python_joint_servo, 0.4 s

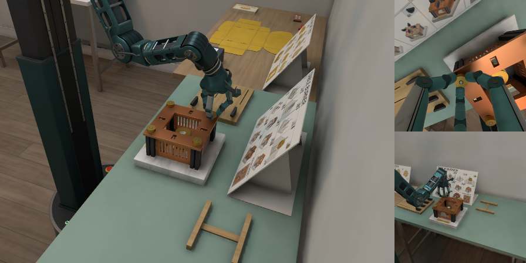R joints 13 21 92 25 -82 143, 545 -60 143, 1 0 -100, -88 -47 -1, 20, tips 0 -17 151, 17 10 152, -16 9 153. Torso joints 811. Base. Camera 759 -936 768, -23 75 -62, 94 33 5
arm.servo_j([0.230, 0.372, 1.611, 0.444, -1.425, 2.488])
arm.gripper.move(0.020)
arm.move_thumb(0.000, -0.017, 0.151)
arm.move_index(0.017, 0.010, 0.152)
arm.move_middle(-0.016, 0.009, 0.153)
torso.move(0.811)
base.move(0.000, 0.000, 0.000)

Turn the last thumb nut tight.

arm.servo_j([0.184, 0.340, 1.661, 0.242, -1.341, 2.793])
arm.gripper.move(0.005)
arm.move_thumb(0.000, 0.006, 0.138)
arm.move_index(-0.014, -0.009, 0.129)
arm.move_middle(0.016, -0.009, 0.129)
